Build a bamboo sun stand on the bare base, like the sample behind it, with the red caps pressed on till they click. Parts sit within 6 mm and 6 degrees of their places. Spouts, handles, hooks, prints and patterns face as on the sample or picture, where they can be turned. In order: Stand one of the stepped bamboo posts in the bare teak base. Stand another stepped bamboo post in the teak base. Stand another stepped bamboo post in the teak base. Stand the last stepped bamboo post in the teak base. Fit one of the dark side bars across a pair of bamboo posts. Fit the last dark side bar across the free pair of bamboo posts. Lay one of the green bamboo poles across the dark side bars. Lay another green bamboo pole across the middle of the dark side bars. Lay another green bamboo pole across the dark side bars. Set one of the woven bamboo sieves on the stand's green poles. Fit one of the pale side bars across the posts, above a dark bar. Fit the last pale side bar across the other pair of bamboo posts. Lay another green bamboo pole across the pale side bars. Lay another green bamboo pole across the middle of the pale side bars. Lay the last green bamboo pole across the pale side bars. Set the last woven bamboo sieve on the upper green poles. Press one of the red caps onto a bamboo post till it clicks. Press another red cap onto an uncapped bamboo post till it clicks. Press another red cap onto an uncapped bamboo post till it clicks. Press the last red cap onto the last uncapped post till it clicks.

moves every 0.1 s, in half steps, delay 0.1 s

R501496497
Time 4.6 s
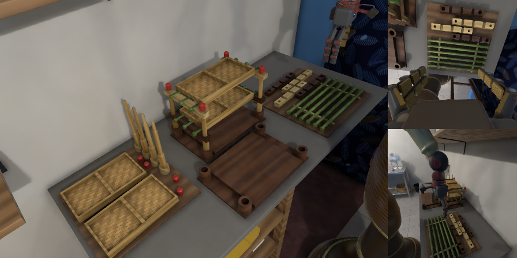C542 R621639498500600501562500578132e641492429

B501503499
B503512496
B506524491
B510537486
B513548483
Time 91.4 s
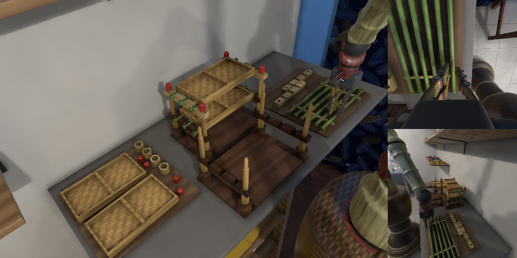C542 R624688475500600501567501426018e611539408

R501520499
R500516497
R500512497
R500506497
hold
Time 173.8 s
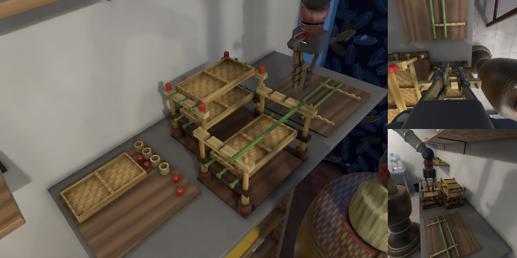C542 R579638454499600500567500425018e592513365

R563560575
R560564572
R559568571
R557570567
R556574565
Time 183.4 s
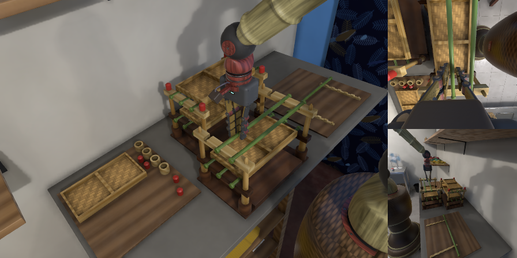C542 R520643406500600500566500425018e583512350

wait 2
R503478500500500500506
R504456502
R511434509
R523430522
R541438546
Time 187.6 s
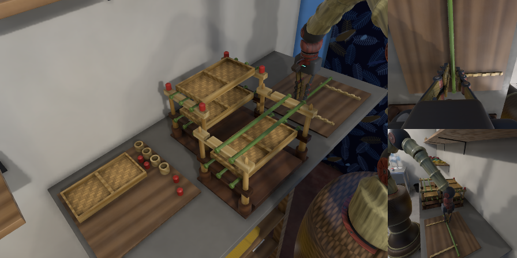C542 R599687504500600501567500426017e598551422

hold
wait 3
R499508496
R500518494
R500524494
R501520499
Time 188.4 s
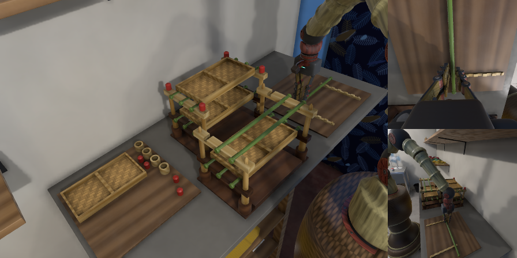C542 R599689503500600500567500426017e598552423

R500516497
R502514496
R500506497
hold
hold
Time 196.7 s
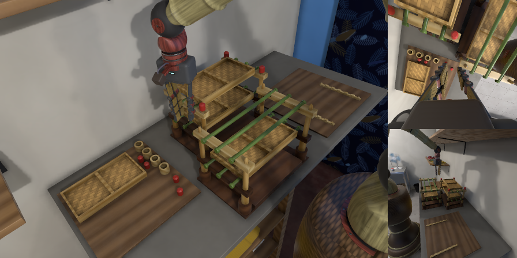C542 R479631417500600500591500460026e559518364

R404548492500460503500
R404552492500458503500
R405554490500458503500
R407554489500458503500
R408556490500460503500
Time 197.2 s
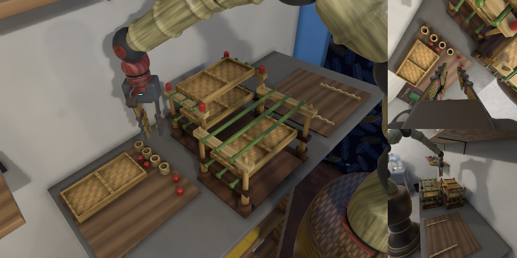C542 R454643414500600500600500494026e538530369

R408556490500460503500
R408558490501460501500
R408558490501458501500
R408560490500458503500
R410562492500460503500
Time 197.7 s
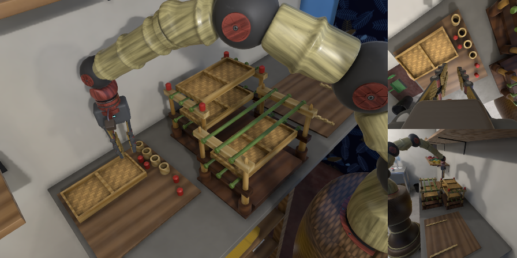C542 R430658412501600501596499529026e519548372

R413564492500460503500
R415566492500460503500
R427570492500462503500
R442572494501470504500
R469560496501482504500
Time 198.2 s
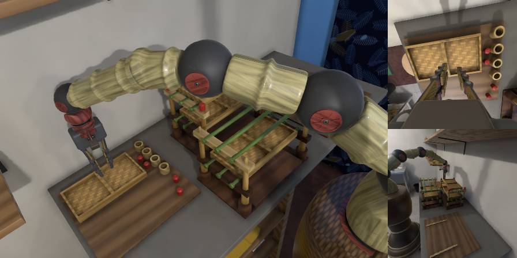C542 R407675409501600500580499560026e501573374

R489540500501492504500
R501518501
hold
hold
hold
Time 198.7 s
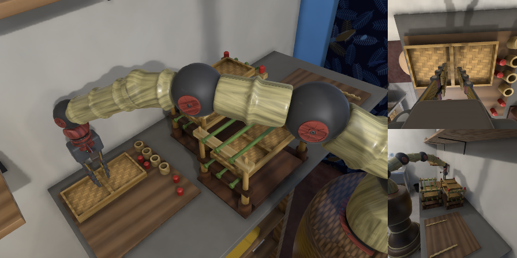C542 R403685409499600501575500566026e498582374

hold
hold
R506494500
hold
hold
hold
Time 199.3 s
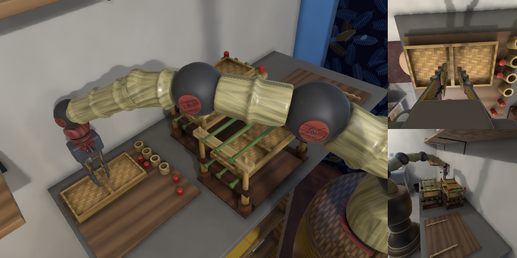C542 R403685409499600501575500566026e498582374

R504496499
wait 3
R503508497
R501522499500498500500
R503530497
R503524500
R504512499
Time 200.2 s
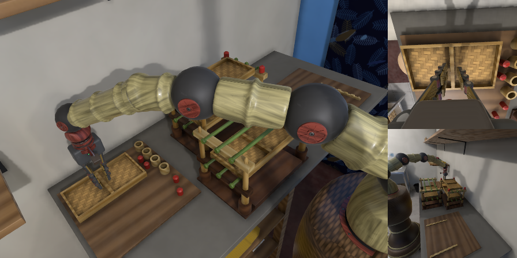C542 R403689409499600501574500567026e497585374

hold
hold
R503494500500500500473
hold
hold
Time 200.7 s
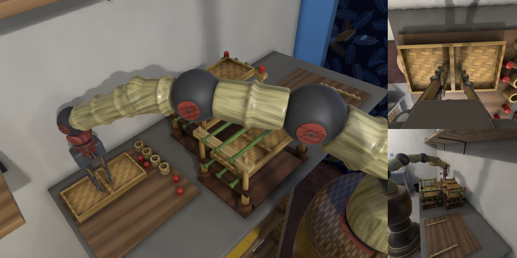C542 R403691409499600501574500567026e497586374

hold
hold
hold
hold
hold
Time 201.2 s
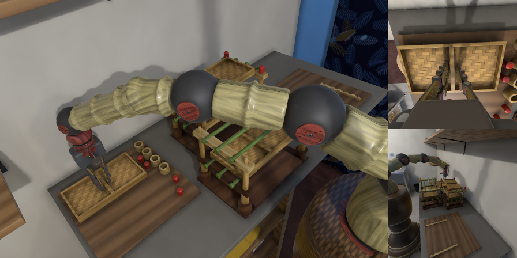C542 R402691409499600501574500567018e497586374

hold
hold
hold
hold
R504492499
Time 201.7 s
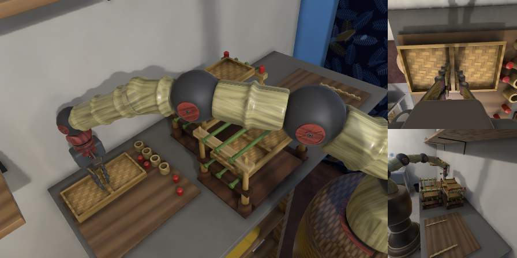C542 R402691409499600501574500567011e497586374

R504476499
R504454499
R509424497
R519406493
R536394485
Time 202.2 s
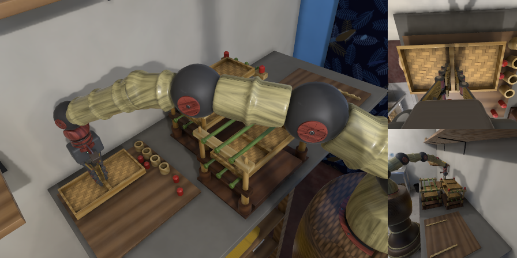C542 R403684409499600501574500567011e498581374

R554392479
R569398474499502499500
R577404471499502499500
R584412470
R586414469
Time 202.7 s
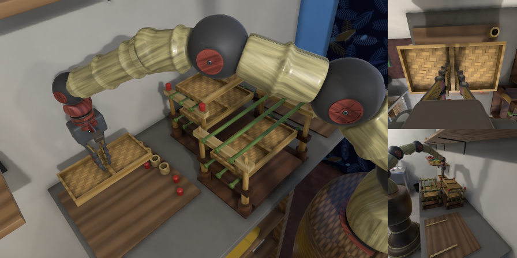C542 R416660404498600501575501566011e511555369

R590416470
R593420470499502499500
R596422473
R597424475
R600426480
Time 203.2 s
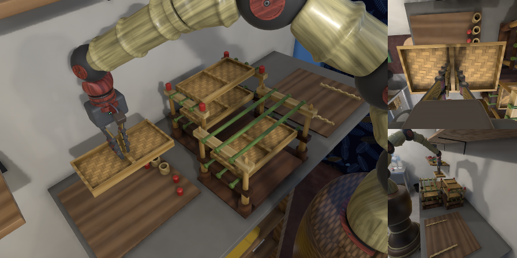C542 R438640396498600501575501566011e531532362

R602430486
R609440493
R615448502
R617458510
R617464519
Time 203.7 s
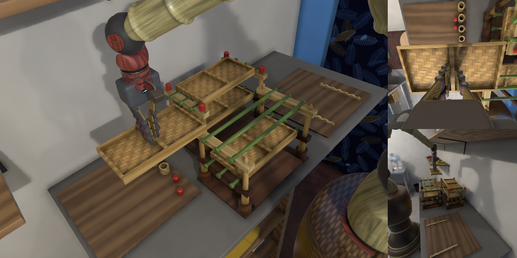C542 R463625393498600501575501566011e555517355

R618476526
R619484530
R621490532
R619492536500498497500
R618498540
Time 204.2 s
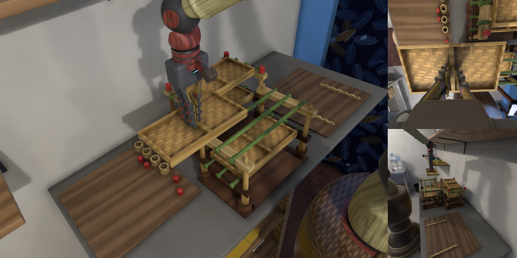C542 R492620399498600500575501566011e577510350

R616502544
R615506549
R612510551
R606516554
R593518555
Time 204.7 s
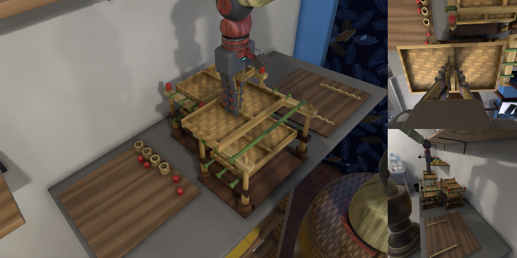C542 R520621410498600500575501567011e590508345

R568516546
R544512532
R522506518
Re496510507
hold
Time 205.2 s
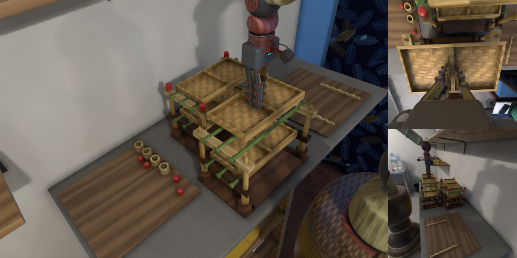C542 R535625420499600500575501566011e592509345

hold
hold
hold
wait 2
R503508497500498500500
R503522494501498499500
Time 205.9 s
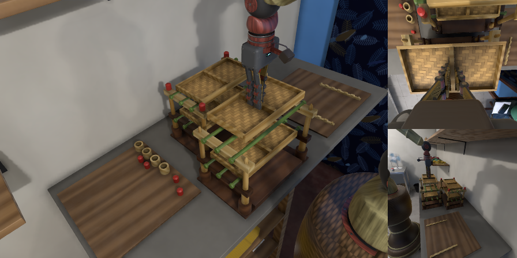C542 R535626420499600501575500566011e592509345

R503536494
R501540499
R503534500
R503524500
R504516499
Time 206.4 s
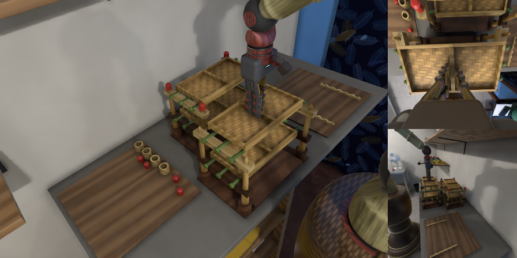C542 R535634419500600501574499567011e589510348

R504514499500500500510
R503506500500500500509
hold
R503496500
hold
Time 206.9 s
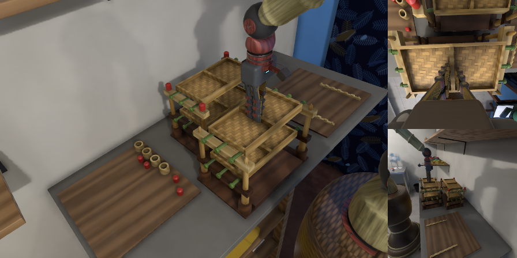C542 R535637419500600501574499567014e588511350

hold
hold
hold
R503478500500500500505
R500458500
R492436500
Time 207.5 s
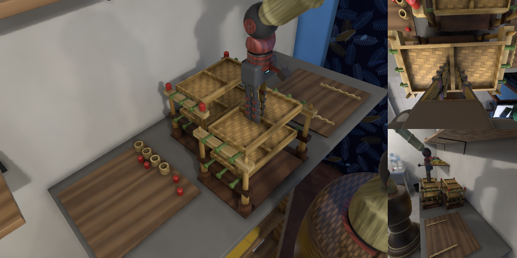C542 R535637419500600501574499567020e588511349

R479434498500500500512
R449442499
R421460498
R395480497499500501500
R385496498
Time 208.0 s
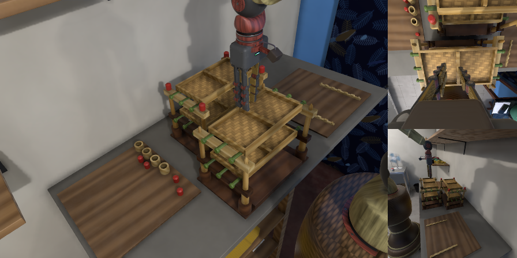C542 R525623419500600502574499567032e588509348

R384512494
R387520494
R393534491
R396546491
R407564489
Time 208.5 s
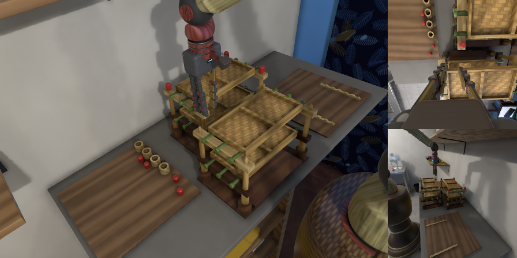C542 R496626418501600501574499567032e571513359

R417576488
R430588484
R441596481
R454604480
R462608481
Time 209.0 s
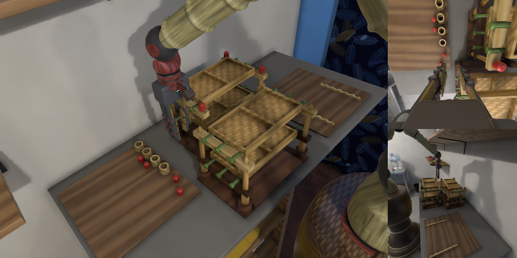C542 R475646415501600501574499567032e551523366

R469612482
R476614484
R486610488
R495600491
R502576496500500503500
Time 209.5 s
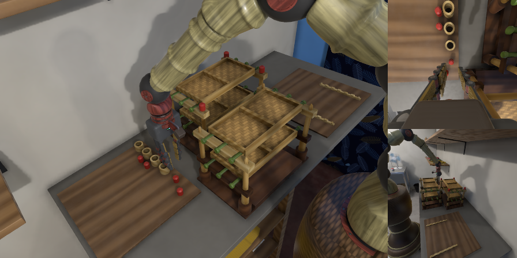C542 R466674410501600501574499567032e536537371

R504550499
R504522502
hold
hold
hold
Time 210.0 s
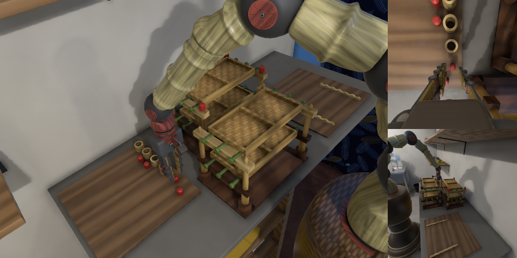C542 R466686410500600501574500567032e532543374

hold
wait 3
R503506500
R501516501
R501524501
R501522501
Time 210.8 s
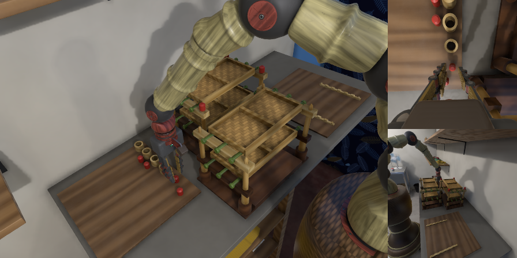C542 R466688410499600501574500567032e531544374

R503520500
R504516499
hold
hold
hold
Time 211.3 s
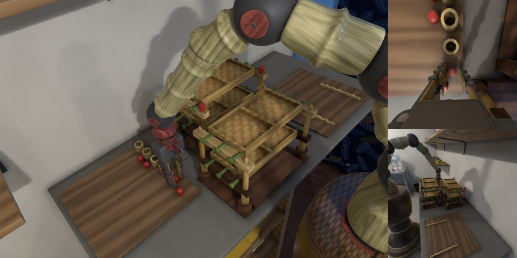C542 R466693410500600501574500567032e529547375

R503496500499500501475
hold
hold
hold
hold
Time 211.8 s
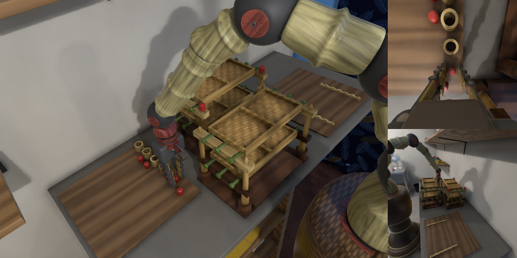C542 R466693410499600500574501567032e529547376

hold
hold
hold
hold
hold
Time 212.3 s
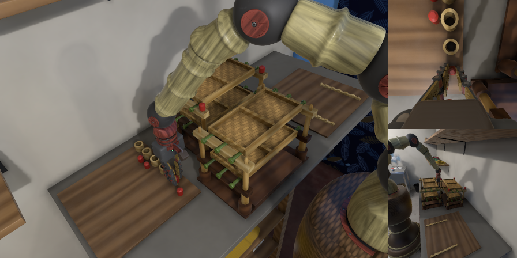C542 R466693410499600500574501567019e529547376

R503488500
R503472500
R503446500
R504420499
R507400499
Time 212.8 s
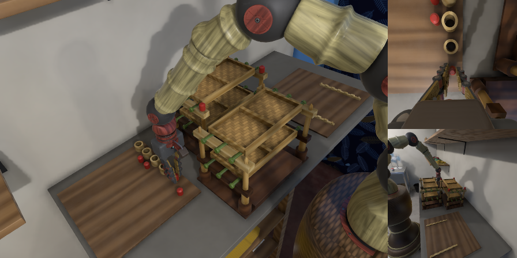C542 R466689410499600500574501567019e531544375

R513390499
R518386499
R521384502
R525386501
R530388502
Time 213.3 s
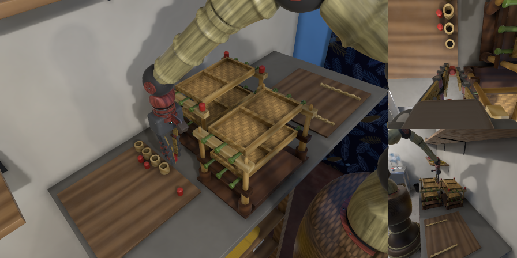C542 R469662410498600500574501567019e543530369

R537390501
R542392501
R551396501
R558406503
R561428506
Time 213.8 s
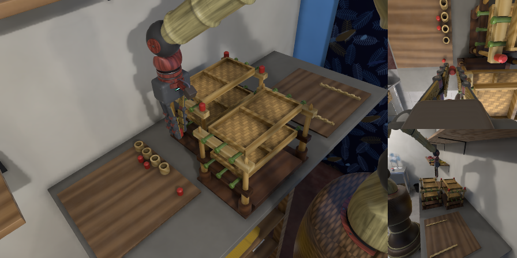C542 R478636410498600500574501567019e559518362

R555458509
R542488513
R531510515
R519514512
R510508505501500499500
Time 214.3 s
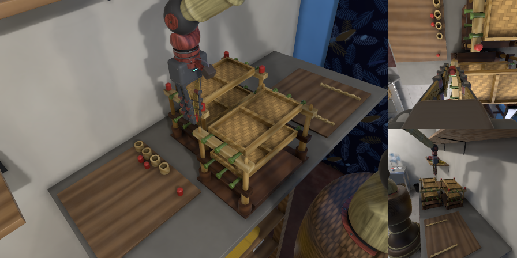C542 R489628412499600500574501567019e568514359

hold
hold
hold
hold
hold
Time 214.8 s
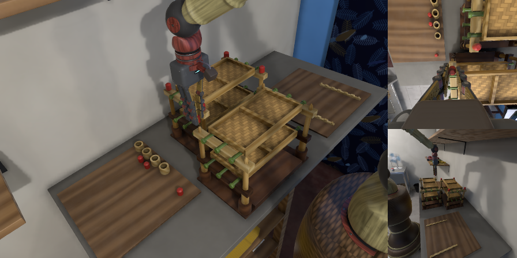C542 R490629413499600500574500567019e568514359

hold
hold
R509508495
R516520491
R516530491
R509528495
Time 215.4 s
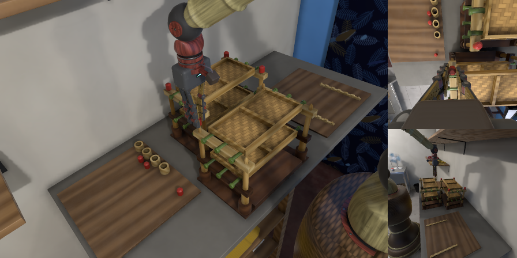C542 R491632412499600500574500567019e568514358

R504528499
R504524499
R506522497
R507522496
R507524496
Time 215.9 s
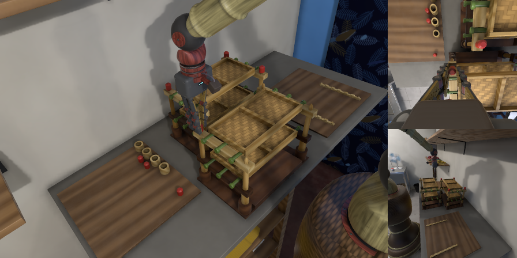C542 R492637412499600501574500567019e567516359

hold
hold
R504506499499500499500
R504492499
R504490499
